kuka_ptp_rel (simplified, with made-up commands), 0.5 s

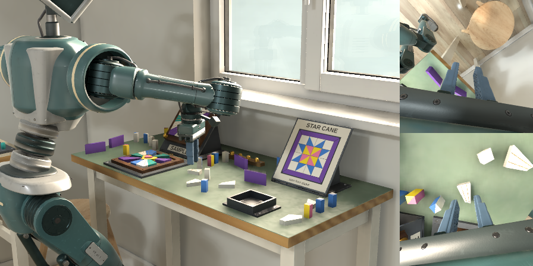R joints 77 50 -92 118 -103 83 -48, 384 -185 48, 0 -1 -100, -89 -45 1, 28. L joints 88 99 -84 130 -87 92 -21, 289 398 155, 0 -1 -100, 80 60 -1, 28. Torso joints 352. Base. Camera -763 -1481 572, 65 72 -25, 74 -68 -2

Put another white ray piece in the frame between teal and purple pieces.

R: PTP_REL {A1 -2.76, A2 -0.76, A3 -1.48, A4 -1.69, A5 -3.14, A6 -2.55, A7 0.07}
